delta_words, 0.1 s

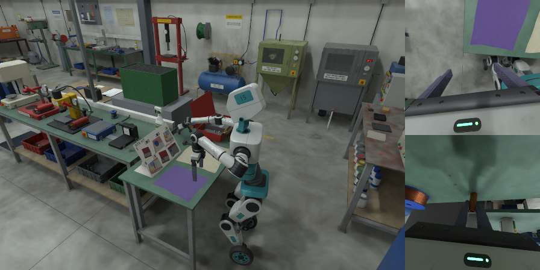R -247 1180 2135, -43 71 56, -79 0 -61, 22. L -32 944 1170, 0 100 0, 27 0 96, 128. Base. Camera 1219, 0 50 87, 100 0 0

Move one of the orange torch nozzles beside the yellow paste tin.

R right 3 up 26 near 5 ccw 1 close 22 L right 0 B500500500
